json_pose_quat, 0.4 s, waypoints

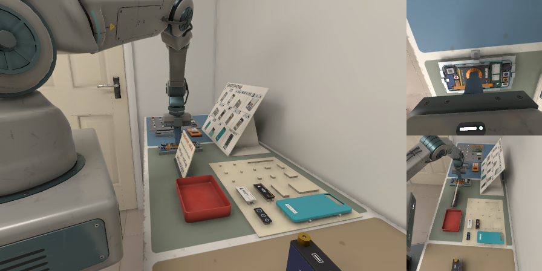R 483 456 33, 0 0 -100, 97 -26 0, 0. Base. Camera 148 -350 323, 48 83 -29, 87 -49 1
{"arm": {"position": [0.483, 0.456, 0.033], "rotation": [0.001, 0.792, 0.610, 0.000], "gripper": 0.000}, "base": [0.000, 0.000, 0.000]}

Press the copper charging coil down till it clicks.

{"arm": {"position": [0.501, 0.434, 0.062], "rotation": [-0.001, 0.820, 0.573, -0.002], "gripper": 0.001}}
